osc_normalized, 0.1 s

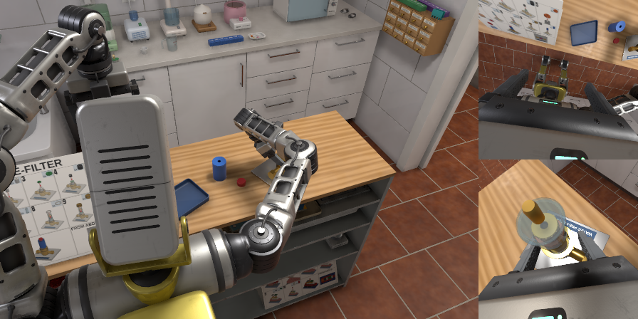R 475 -506 76, -32 -61 -73, -88 47 -1, 74. L 341 13 464, 0 0 -100, 0 -100 0, 110. Base. Camera -331 -29 931, 68 -26 -68, -35 -94 1

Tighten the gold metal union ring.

[-0.002, -0.001, -0.001, -0.001, -0.001, 0.239, -0.34, 0.000, 0.000, 0.000, 0.000, 0.000, 0.000, -1.00, 0.000, 0.000, 0.000]
